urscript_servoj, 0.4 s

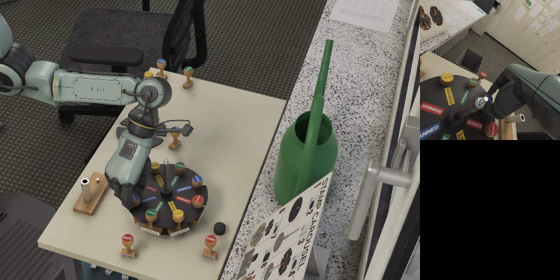R joints -17 14 82 -36 -107 101, 555 18 824, 0 1 -100, -3 -100 -1, 11, tips 20 35 149, 21 76 150, 9 54 76, -14 51 67. Torso joints 724. Camera 1156 -827 2032, -31 64 -70, 88 47 4
servoj([-0.2945, 0.2524, 1.4298, -0.6285, -1.8589, 1.7691])
rq_move(231)
set_thumb([0.020, 0.035, 0.149])
set_index([0.021, 0.076, 0.150])
set_middle([0.009, 0.054, 0.076])
set_ring([-0.014, 0.051, 0.067])
set_torso([0.724])

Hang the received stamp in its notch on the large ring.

servoj([-0.3001, 0.2520, 1.4562, -0.6450, -1.8812, 1.7570])
rq_move(226)
set_thumb([0.020, 0.034, 0.149])
set_index([0.021, 0.078, 0.150])
set_ring([-0.013, 0.050, 0.068])
